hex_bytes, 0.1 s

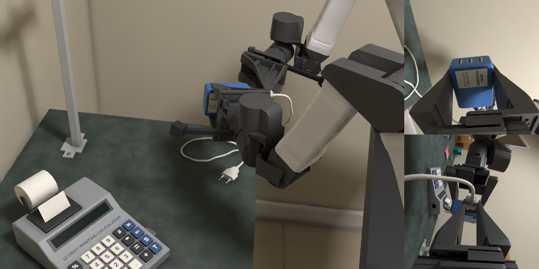R 163 544 870, -48 0 -88, 3 -100 -1, 19. L 47 548 835, -15 9 98, 4 -99 10, 62. Camera 746, 3 60 80, 100 -5 0

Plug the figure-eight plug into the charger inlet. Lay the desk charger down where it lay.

7FB800800800800800E137F08038098007F98064FC
